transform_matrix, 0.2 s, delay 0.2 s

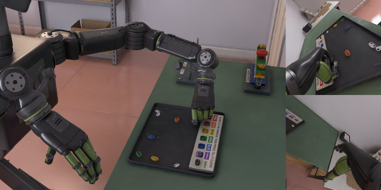R 384 -273 211, 0 0 -100, 100 0 0, 96, tips 15 -12 123, 21 106 124, 4 106 125, -13 107 122, -28 104 102. L 552 276 2, 1 -2 -100, -11 99 -2, 4, tips 18 -33 106, 18 -60 108, 7 -43 64, -9 -41 58, -21 -40 52. Base. Camera 745 -843 789, -28 81 -52, 94 33 0
right matrix: -0.001 1.000 0.004 0.384 1.000 0.001 -0.003 -0.273 -0.003 0.004 -1.000 0.211; gripper: 0.096; thumb: 0.015 -0.012 0.123; index: 0.021 0.106 0.124; middle: 0.004 0.106 0.125; ring: -0.013 0.107 0.122; little: -0.028 0.104 0.102
left matrix: -0.994 -0.109 0.008 0.552 -0.109 0.994 -0.024 0.276 -0.005 -0.025 -1.000 0.002; gripper: 0.004; thumb: 0.018 -0.033 0.106; index: 0.018 -0.060 0.108; middle: 0.007 -0.043 0.064; ring: -0.009 -0.041 0.058; little: -0.021 -0.040 0.052
base: 0.000 0.000 0.000

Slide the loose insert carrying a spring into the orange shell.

right matrix: -0.001 1.000 0.005 0.384 1.000 0.001 -0.002 -0.273 -0.002 0.005 -1.000 0.211
left matrix: -0.999 -0.047 0.006 0.525 -0.047 0.999 -0.024 0.264 -0.004 -0.024 -1.000 0.014; gripper: 0.000; thumb: 0.017 -0.035 0.104; index: 0.019 -0.055 0.105; middle: 0.007 -0.045 0.063; ring: -0.010 -0.041 0.057; little: -0.022 -0.042 0.051
